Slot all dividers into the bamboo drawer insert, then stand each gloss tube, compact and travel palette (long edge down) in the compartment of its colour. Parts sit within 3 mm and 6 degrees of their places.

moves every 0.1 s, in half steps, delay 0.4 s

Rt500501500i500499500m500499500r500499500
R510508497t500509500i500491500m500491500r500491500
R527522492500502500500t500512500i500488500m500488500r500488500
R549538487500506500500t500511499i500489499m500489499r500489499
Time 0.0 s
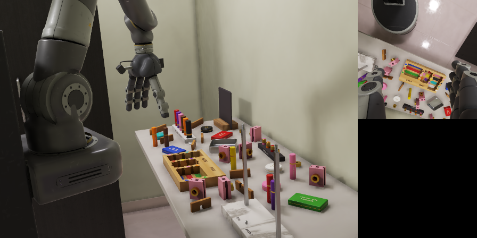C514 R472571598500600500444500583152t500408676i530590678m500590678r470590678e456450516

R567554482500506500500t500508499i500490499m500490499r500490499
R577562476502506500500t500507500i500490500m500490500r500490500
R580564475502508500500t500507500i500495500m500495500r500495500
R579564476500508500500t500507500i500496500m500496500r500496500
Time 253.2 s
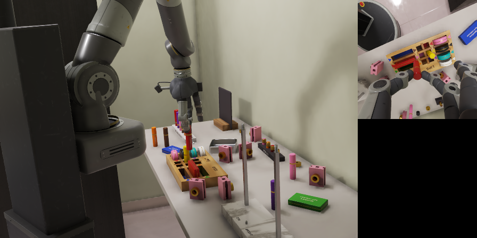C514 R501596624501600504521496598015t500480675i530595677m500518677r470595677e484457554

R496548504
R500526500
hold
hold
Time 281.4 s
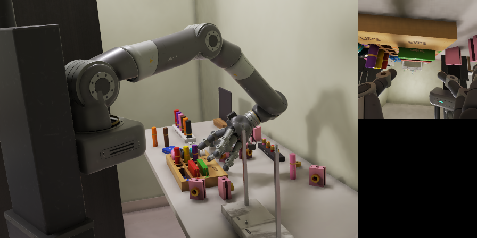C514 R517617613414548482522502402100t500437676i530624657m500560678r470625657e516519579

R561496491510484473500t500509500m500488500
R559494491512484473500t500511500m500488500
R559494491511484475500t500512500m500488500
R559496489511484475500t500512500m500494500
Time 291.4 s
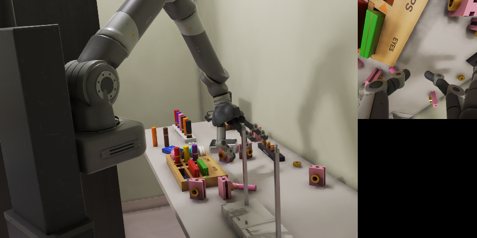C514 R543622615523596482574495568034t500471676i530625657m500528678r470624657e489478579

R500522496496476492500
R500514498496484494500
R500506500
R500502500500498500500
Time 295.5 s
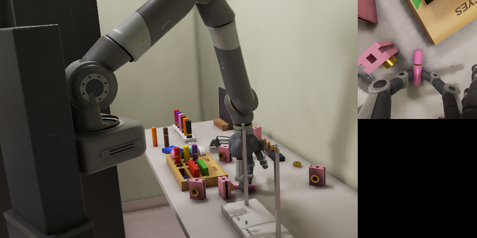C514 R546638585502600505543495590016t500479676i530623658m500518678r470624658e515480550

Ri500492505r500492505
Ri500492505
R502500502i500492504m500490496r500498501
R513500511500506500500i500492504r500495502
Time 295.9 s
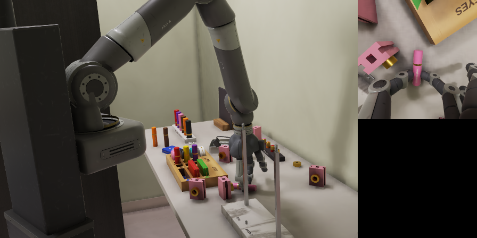C514 R546638585502600504543495590014t500480675i530614665m500517677r470615665e515480550

R525500521500512500500i500493504r500494503
R531500526500514500500
R534500528500516500500i500496503r500494503
R532500528500516500500
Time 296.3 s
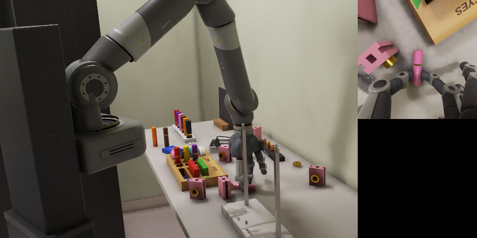C514 R546638585502600505543495590014t500480675i530604671m500517677r470606671e515480550

R529500524500512500500
R517500513502506498500i500498500r500497501
R506500504502502498500
hold
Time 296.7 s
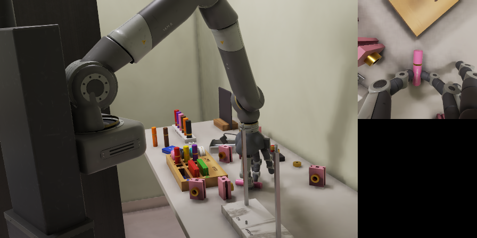C514 R552638590502600504552495585014t500480675i530597675m500517677r470600674e516483552

hold
Rt500505498m500493497
Rt500502499m500497499
Rt500499500m500501500
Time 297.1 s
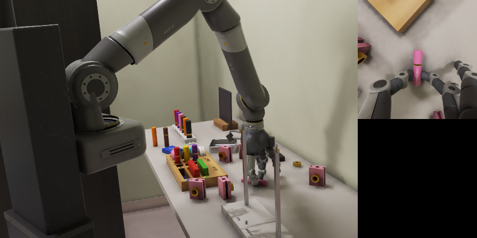C514 R556638593503600505557495582014t500480675i530594676m500517677r470595676e517485553

Rt500498500m500502500
Rt500496500m500503500
Rt500495500m500504500
Rt500494500i500513494m500506500r500514493
Ri500517491r500520489
Ri500521488r500522486
Ri500516489m500502501r500516489
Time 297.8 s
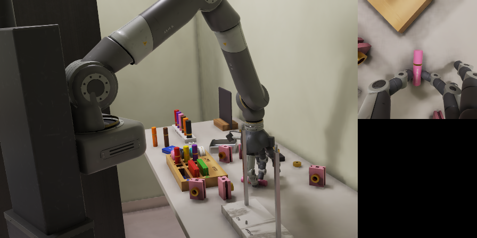C514 R556638594503600505557494582019t500477676i530594676m500520677r470595676e517485553

Ri500513491r500512491
Ri500509493r500507494
Ri500506495r500503497
Rr500502498
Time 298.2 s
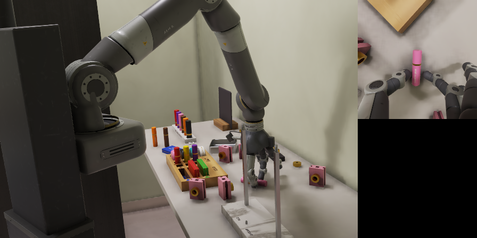C514 R556638594503600505557494582029t500472676i530609668m500524677r470612667e517485554

Ri500503497r500503497
hold
R494500502496500496500r500505496
R488500505493500490500
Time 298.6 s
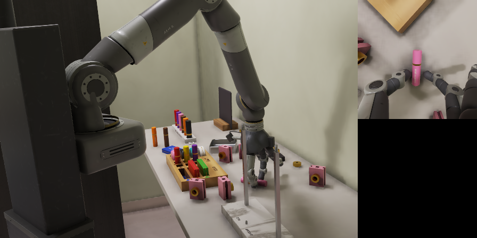C514 R556638594503600505557494582030t500472676i530622659m500526678r470621661e517485553

R483500511491500487500
R483500511489500485500r500501499
R483500509487500485500
R483500511489500485500
R483500511489500483500
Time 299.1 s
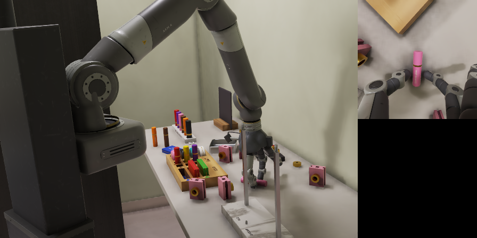C514 R555638594507600502557494582030t500472676i530622660m500526678r470624658e514484558

R483500509489500485500
R485502509491498485500t500499501
R488502507491498487500
R486502507491500487500
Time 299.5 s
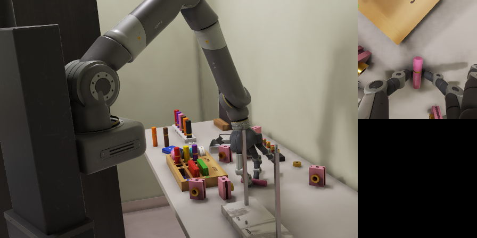C514 R552638596516599495557495582030t500472675i530622659m500526678r470625657e502483572

R487502509491500487500
R487504509491500487500
R488504507493500488500
R487506509493500490500
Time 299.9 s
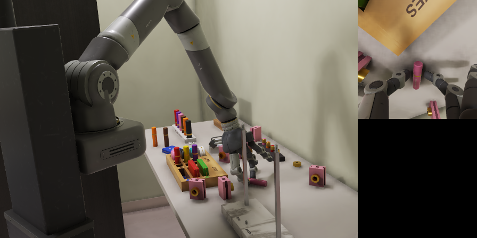C514 R549638598527595487556495583030t500472676i530622659m500526678r470625657e489485585

R488506507493500490500
R488506507493500490500
R488506507493500490500
Rt500499500
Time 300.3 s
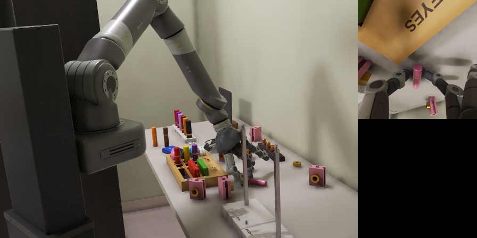C514 R547638599536591481555495583031t500472676i530622659m500526678r470625657e477489594

hold
hold
R500504500t500504500i500503497m500496500
Rt500508500m500493500
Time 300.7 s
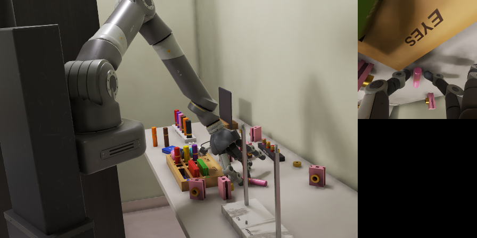C514 R544638601543587476555496583030t500472676i530622659m500526678r470625657e467494600

Rt500504499i500502498m500494498r500498501
Rt500509498i500499501m500488496r500495505
Rt500513496i500495504m500482493r500493506
Rt500512496i500492506m500483494r500492506
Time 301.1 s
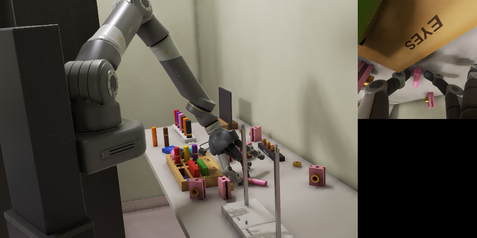C514 R544638601544586475555496584030t500472676i530622659m500526678r470625657e466494601

Rt500511496i500491507m500486495r500492506
Rt500511496i500492506m500486495r500492506
Ri500492505r500492505
Ri500496503r500492505
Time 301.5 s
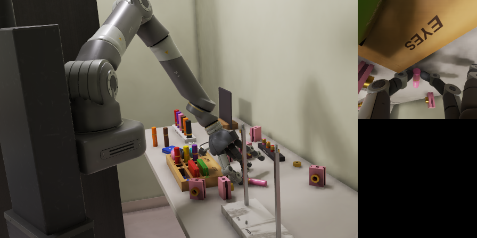C514 R544638601544586475555496584014t500478675i530620662m500516676r470621660e466494601

Ri500497502r500492505
Ri500496502m500485494r500492505
R500496500i500499501r500492505
R500488500i500499500r500493503
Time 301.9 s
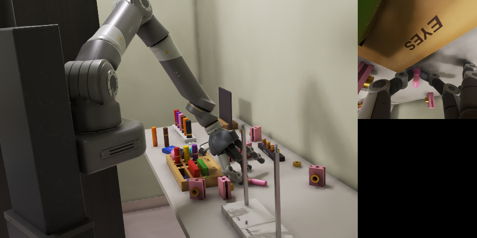C514 R544638601544586475555496584013t500479675i530610669m500515676r470611668e465494601

R500484498t500507498i500497501m500491497r500496502
R500486498t500504499i500498501m500496499r500497501
R500492500i500496502r500497501
Ri500495502m500495498
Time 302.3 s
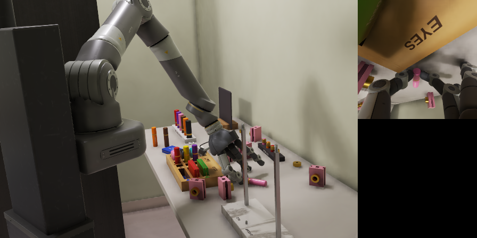C514 R544638601544586475555496584013t500479675i530605672m500515676r470601673e465494601

Ri500496502m500494498
Ri500496502
R500496500i500496502r500501500
R500478500t500504499i500497501m500496499
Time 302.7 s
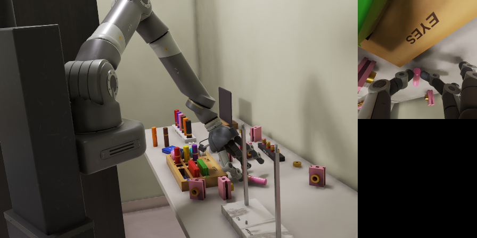C514 R544635601544587476555496584014t500479675i530604672m500516677r470597675e465491599

R496460502502502502500t500505499i500498501m500495499
R492462506506506508500t500500502i500528481m500504503r500529481
R494482504t500499501i500527482m500501501r500528482
R500496500502502502500t500496502i500524483m500506503r500524483
